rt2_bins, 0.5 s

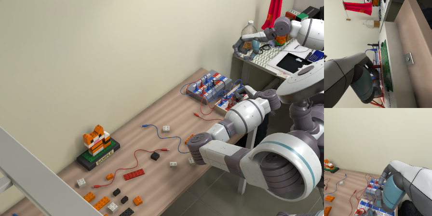R 634 -402 272, 0 57 -82, 100 1 0, 7, tips 24 39 134, 26 77 135, 9 54 93. L 605 -317 54, 68 44 -58, -60 79 -10, 0, tips 23 -44 134, 27 -69 136, 9 -56 78. Camera -244 1157 1560, 50 -54 -68, -74 -67 -1

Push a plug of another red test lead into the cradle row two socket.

0 128 128 128 128 128 128 240 128 128 128 128 128 128 128 128 128 127 127 125 128 128 128 255 128 125 126 128 131 126 128 128 128
